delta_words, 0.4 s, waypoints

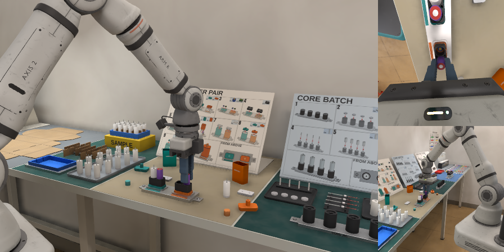R -5 345 901, 0 100 0, 47 0 88, 17. Base. Camera 1208, 0 21 98, 100 0 0

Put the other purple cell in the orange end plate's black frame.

R right 0 tipaway 0 open 15
